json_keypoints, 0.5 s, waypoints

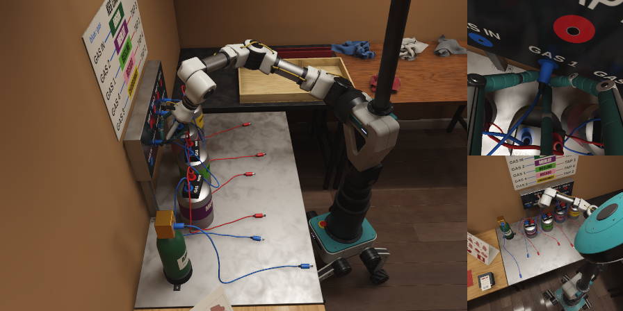R 798 -226 294, 55 -17 -82, -44 -89 -11, 15, tips 0 -16 198, 4 11 197, -9 9 197. Base. Camera 847 792 1181, -22 -68 -70, -94 33 -2
{"arm": {"points": [732.4, -205.2, 392.1, 805.9, -210.2, 295.8, 790.8, -241.2, 292.2], "thumb": [0.0, -16.5, 198.2], "index": [4.4, 11.2, 197.4], "middle": [-9.2, 8.7, 197.3]}, "base": [0.0, 0.0, 0.000]}

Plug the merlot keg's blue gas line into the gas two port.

{"arm": {"points": [679.6, -155.9, 428.2, 756.4, -153.3, 331.9, 724.4, -198.0, 321.4], "thumb": [0.0, -24.6, 199.3], "index": [20.6, 13.5, 199.8], "middle": [-20.1, 12.3, 199.4]}, "base": [0.2, 0.3, 0.000]}
